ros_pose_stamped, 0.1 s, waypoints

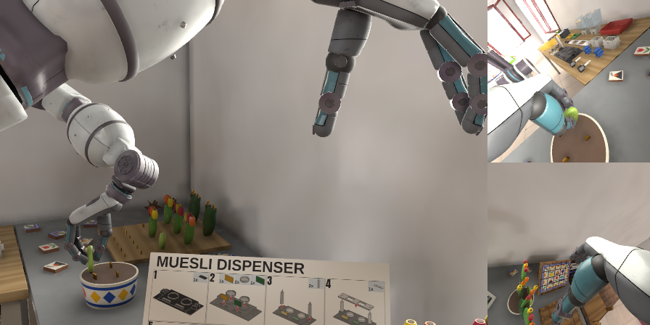R 697 -652 560, 8 -6 -99, 80 -59 10, 119, tips 21 -14 152, 30 130 154, 6 130 155. L 453 225 116, -1 2 -100, 99 -15 -2, 8, tips 22 -44 153, 34 -72 154, 9 -72 154. Camera 363 -1115 629, 34 92 -21, 94 -35 1
right_pose: {position: {x: 0.6968, y: -0.6516, z: 0.5599}, orientation: {x: 0.893, y: 0.448, z: 0.023, w: 0.046}}
right_gripper: {position: 0.1190}
right_thumb: {thumb_x: 0.0213, thumb_y: -0.0136, thumb_z: 0.1519}
right_index: {index_x: 0.0299, index_y: 0.1296, index_z: 0.1536}
right_middle: {middle_x: 0.0057, middle_y: 0.1303, middle_z: 0.1545}
left_pose: {position: {x: 0.4530, y: 0.2253, z: 0.1155}, orientation: {x: -0.758, y: -0.652, z: -0.002, w: 0.013}}
left_gripper: {position: 0.0082}
left_thumb: {thumb_x: 0.0219, thumb_y: -0.0438, thumb_z: 0.1531}
left_index: {index_x: 0.0343, index_y: -0.0725, index_z: 0.1545}
left_middle: {middle_x: 0.0088, middle_y: -0.0724, middle_z: 0.1543}

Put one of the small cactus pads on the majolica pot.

right_pose: {position: {x: 0.6967, y: -0.6512, z: 0.5597}, orientation: {x: 0.892, y: 0.448, z: 0.023, w: 0.046}}
right_thumb: {thumb_x: 0.0212, thumb_y: -0.0135, thumb_z: 0.1519}
right_index: {index_x: 0.0300, index_y: 0.1295, index_z: 0.1536}
right_middle: {middle_x: 0.0057, middle_y: 0.1302, middle_z: 0.1545}
left_pose: {position: {x: 0.4530, y: 0.2255, z: 0.1114}, orientation: {x: -0.758, y: -0.653, z: 0.001, w: 0.010}}
left_gripper: {position: 0.0000}
left_thumb: {thumb_x: 0.0224, thumb_y: -0.0536, thumb_z: 0.1505}
left_index: {index_x: 0.0331, index_y: -0.0669, index_z: 0.1526}
left_middle: {middle_x: 0.0092, middle_y: -0.0680, middle_z: 0.1527}
